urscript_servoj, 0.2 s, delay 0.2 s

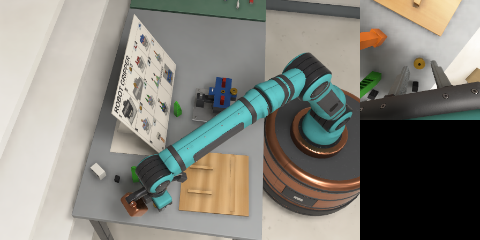R joints -15 30 70 0 80 0, 921 224 857, 0 0 -100, -26 97 0, 46. Camera 1012 660 2082, -18 -49 -85, -95 32 2
servoj([-0.2556, 0.5230, 1.2135, -0.0046, 1.3963, -0.0084])
rq_move(148)

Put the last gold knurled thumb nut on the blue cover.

servoj([-0.2546, 0.5229, 1.2285, -0.0046, 1.3815, -0.0092])
